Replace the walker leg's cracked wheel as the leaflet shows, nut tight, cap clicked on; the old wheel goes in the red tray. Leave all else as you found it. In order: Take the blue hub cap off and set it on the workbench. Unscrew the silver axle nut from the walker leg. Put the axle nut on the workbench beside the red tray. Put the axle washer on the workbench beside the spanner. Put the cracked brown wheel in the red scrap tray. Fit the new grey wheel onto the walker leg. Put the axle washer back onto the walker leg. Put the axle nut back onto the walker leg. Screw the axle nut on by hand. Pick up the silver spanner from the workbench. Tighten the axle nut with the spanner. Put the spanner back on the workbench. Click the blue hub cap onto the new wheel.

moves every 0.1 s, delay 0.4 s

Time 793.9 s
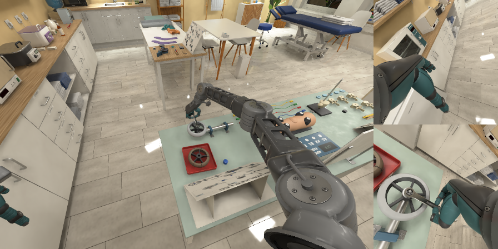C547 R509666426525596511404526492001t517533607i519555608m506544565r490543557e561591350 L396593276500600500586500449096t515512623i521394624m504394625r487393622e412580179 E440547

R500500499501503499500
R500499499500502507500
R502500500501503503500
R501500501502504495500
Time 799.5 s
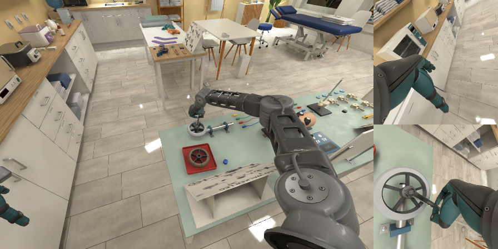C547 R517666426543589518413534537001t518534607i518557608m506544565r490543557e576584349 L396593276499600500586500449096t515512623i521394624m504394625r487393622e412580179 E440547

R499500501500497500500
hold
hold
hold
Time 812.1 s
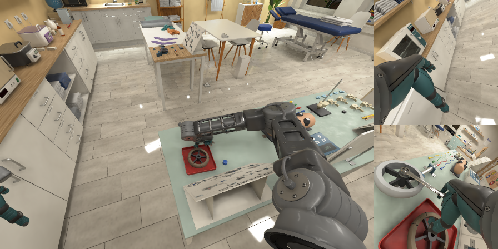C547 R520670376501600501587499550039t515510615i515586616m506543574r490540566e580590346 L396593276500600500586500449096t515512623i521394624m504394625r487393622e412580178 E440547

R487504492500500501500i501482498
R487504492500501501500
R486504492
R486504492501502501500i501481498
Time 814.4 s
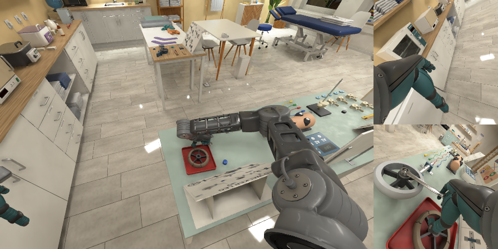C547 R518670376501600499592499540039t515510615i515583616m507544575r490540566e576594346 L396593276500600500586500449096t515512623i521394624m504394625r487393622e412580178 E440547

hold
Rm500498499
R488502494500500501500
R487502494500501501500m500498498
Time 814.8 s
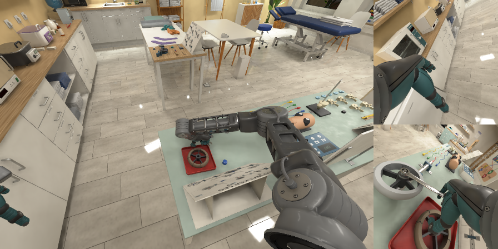C547 R520673370501600500593499538040t515510615i515585616m506545576r490540566e579598341 L400596271500600500586500449096t515512623i521394624m504394625r487393622e415583173 E440547

R486502494501501501500i500484498
R486502494501501501500
R485502494501502501500i500483498m499499498
R484502493500502501500i500482498
R484502493500502501500
Ri500479498
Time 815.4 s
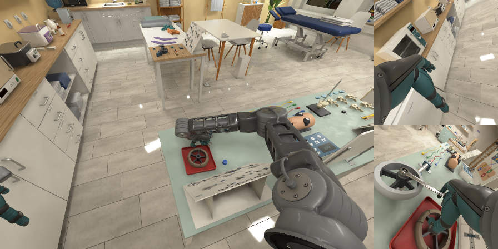C547 R520673371501600499593499536040t515510615i516586615m506544575r490540566e578599341 L400596271500600500586500449096t515512623i521394624m504394625r487393622e415583173 E440547

Ri501477498
hold
Ri501476498
R488502493501499501500t500499501i501475499m501501501
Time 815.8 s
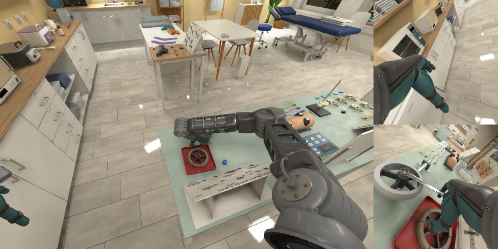C547 R519673371501600499595499532041t515510615i515589615m505543573r490540566e577600341 L400596271500600500586500449096t515512623i521394624m504394625r487393622e415583173 E440547

R493502494501496501500
R500503495501493501500i501474499
R505503497501492501500i501474498
R507503498501492501500t499500501i501478498m500501502
R508504498501492501500i501484499m500501502
R511504499500492501500t500499501i501490500
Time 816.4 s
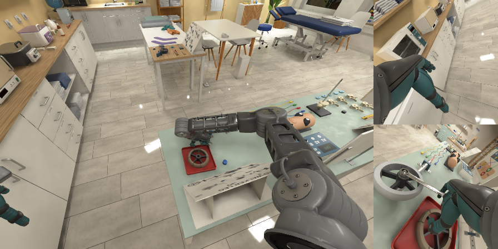C547 R521673371500600499593500537039t516509616i515584617m506543573r490540566e579598341 L399596271500600500586500449096t515512623i521394624m504394625r487393622e416583173 E440547

R513503500500492501500i500496501
R513503501501493501500i499502501
R509501501501496500500i499507501
Ri499514500
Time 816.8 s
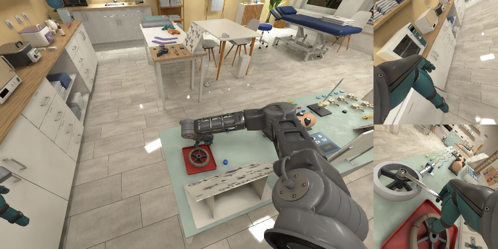C547 R522670377499600500588501547032t515508617i516569617m507544574r490540566e582589346 L396593276499600500586500449096t515512623i521394624m504394625r487393622e412580178 E440547

Ri500514500m500500499
Rt499500500i500510500
hold
Rt500501500i500501499
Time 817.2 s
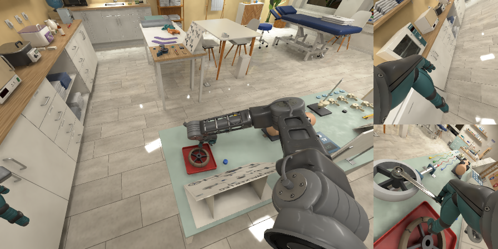C547 R526671377499600500585501553037t515508617i515575618m507544575r490540566e585585346 L396593276499600500586500449096t515512623i521394624m504394625r487393622e412580179 E440547

R499500504501499501500t502512490i502489489
R498500510503499502500t502512489
R499499514505499503500t501509492i501491493
R498499514505499503500t501506497i499506502
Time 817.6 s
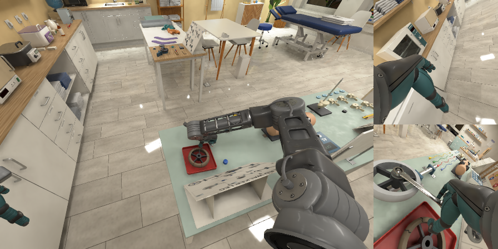C547 R526671377499600500585500553041t515508617i515585618m507544574r490540566e585585346 L396593276499600500586500449096t515512623i521394624m504394625r487393622e412580179 E440547

R498499514505498503500t500503499
R497499515505498503500
R498499515505499502500
R498499515504499503500t501503500
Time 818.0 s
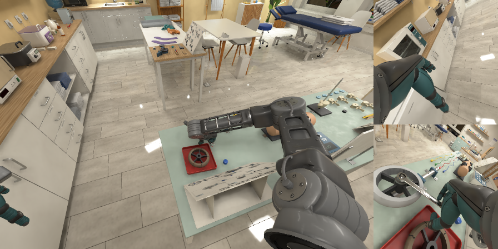C547 R525670383496600506584500554023t517521607i516575609m507544574r490540566e585584346 L396593276499600500586500449096t515512623i521394624m504394625r487393622e412580179 E440547

R498499511503499502500t500501499i500496499
Rt500508498i501487497m500500497r500500498
R500500501501500500500t500499501i502489497m500499500r501500500
Ri501493498r500500501
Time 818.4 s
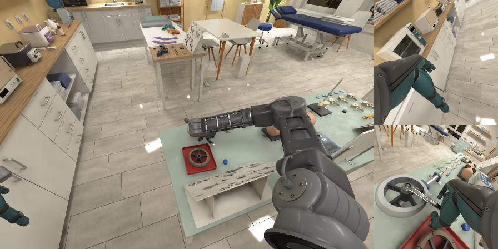C547 R524670389492599512583500556024t517523606i516581611m507544574r490540566e585584346 L396593276499600500586500449096t515512623i521394624m504394625r487393622e412580179 E440547

Rt500496501i501495499m500500502r500500501
Rt500501500
Rt500503500i500498500
Rt500501499i500498499
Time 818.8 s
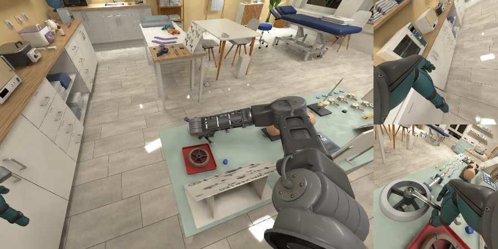C547 R524670391491599514583500556016t517525606i517569608m507543574r490540566e585584346 L396593276499600500586500449096t515512623i521394624m504394625r487393622e412580179 E440547

Rt501506498i501493497m500500497r500500498
Rt500502499i500497499m500500499r500500499
Rt501506498i501495498m500500498r500500498
Rt500498501i499504502m500500502r500500501
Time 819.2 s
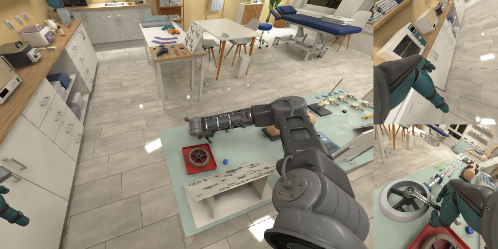C547 R524670390491599514583500556013t517526606i517566608m507544575r490540566e585584346 L396593276499600500586500449096t515512623i521394624m504394625r487393622e412580179 E440547

hold
Rt500497502
Rt500499501
Rt500501500i500499500
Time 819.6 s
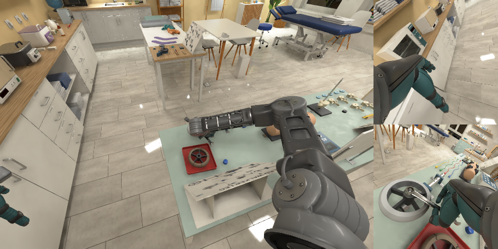C547 R524670390491599514583500556007t518530605i518561606m507543573r490540564e585584346 L396593276499600500586500449096t515512623i521394624m504394625r487393622e412580179 E440547

Rt500505500i501495500
hold
Rt500504500i501495500
Rt500498500i500495500
Ri500495500
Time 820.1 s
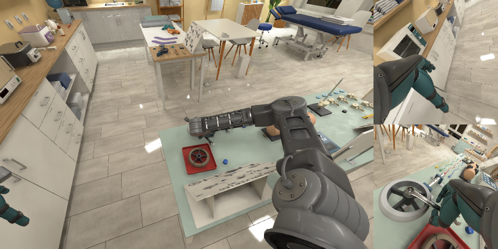C547 R524670391491599514583500556009t517529606i518564608m507544575r490540566e585584346 L396593276499600500586500449096t515512623i521394624m504394625r487393622e412580179 E440547

Ri500495500
Ri501495500
Rt500501499i500499499
Rt500504499i500498498m500500498r500500499
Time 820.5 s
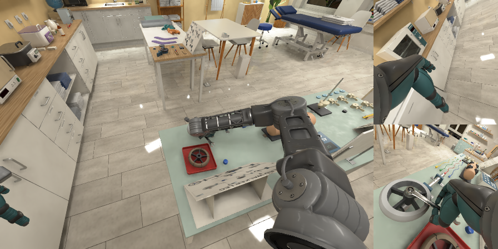C547 R524670390491599514583499556005t517530607i518557608m507544575r490540566e585584346 L396593276499600500586500449096t515512623i521394624m504394625r487393622e412580179 E440547

Rt501506498i501497497m500500497r500500497
Rm500500497
Ri501494497m500500497r500500497
Rm500500497r500500497
Ri501495498m500500497
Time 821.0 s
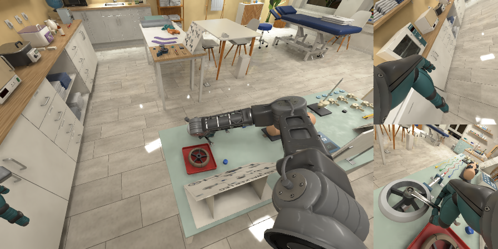C547 R524670390491599514583500556003t518532606i519555608m507544573r490540564e585584346 L396593276499600500586500449096t515512623i521394624m504394625r487393622e412580179 E440547

Ri501495498m500500497r500501497
hold
Rt499501499m500500497
R500499500498500499500
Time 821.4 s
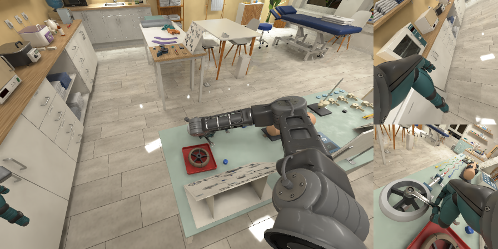C547 R524670390491599514583500556001t518533606i519556608m507544569r490540561e585584346 L396593276499600500586500449096t515512623i521394624m504394625r487393622e412580179 E440547

R500496500495500497500
R500493500493500496500
R500492500492500495500
R500493500497500494500
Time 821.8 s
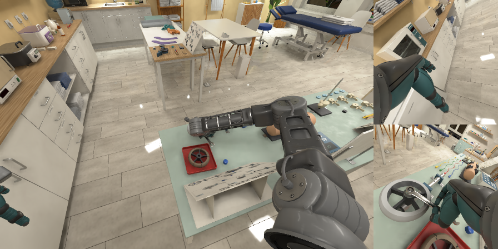C547 R524669390492599513583500556002t518533606i519555608m507544566r490541559e585584346 L396593276499600500586500449096t515512623i521394624m504394625r487393622e412580179 E440547

R500496499505501492500
R500498498505500500500
R500499500497499514500
R502497502499499511500
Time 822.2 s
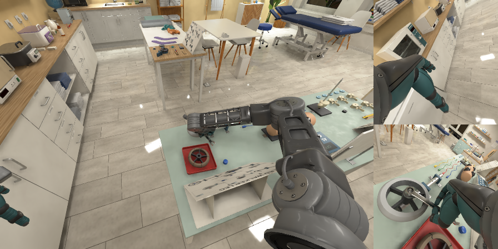C547 R524667390499600505583498556002t518533607i519555608m507544565r490541559e584585346 L396593276499600500586500449096t515512623i521394624m504394625r487393622e412580179 E440547

R500496501508501496500
R497499498508501496500
R499499499499499510500
R504497502499499509500
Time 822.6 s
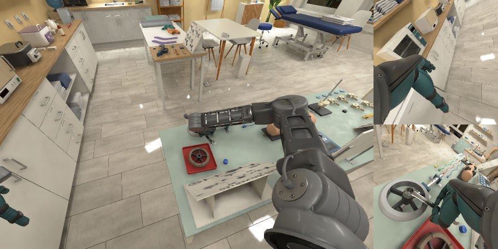C547 R525666391491599507583504556002t518533607i519555608m507544565r490541559e587581346 L396593276500600500586500449096t515512623i521394624m504394625r487393622e413580179 E440547

R502496500508502495500
R497499496508502491500
R497499498501500500500
R502497503497499505500
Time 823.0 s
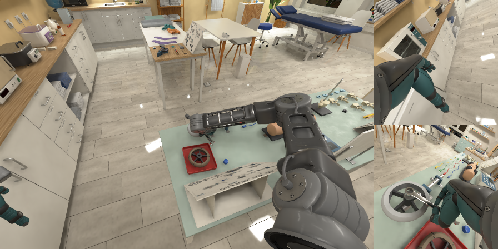C547 R525665391487598512582504556002t518532607i519555608m507544565r490541559e588579346 L396593277500600500586500449096t515512623i521394624m504394625r487393622e413580179 E440547

R502498502498499504500
hold
hold
hold
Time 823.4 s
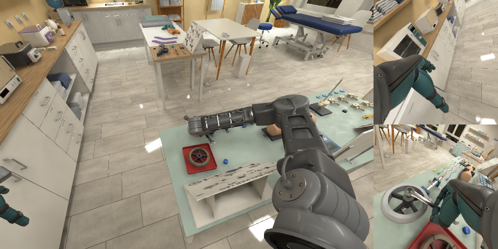C547 R525664391491598517583498556002t518532607i519555608m507544565r490541559e587581346 L396593276499600500586500449096t515512623i521394624m504394625r487393622e413580179 E440547

hold
R496491500498501499500
R491482501496502498500
R478483503492504496500
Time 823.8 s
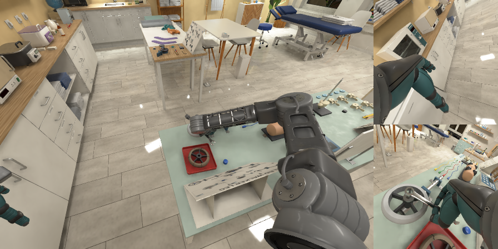C547 R524664390489598516583500556002t518532607i519555608m507544565r490541559e587580346 L396593276499600500586500449096t515512623i521394624m504394625r487393622e412580179 E440547

R466491503488505495500
R458496501489506496500
R458497500493507497500e454532503
R460498500496507499500
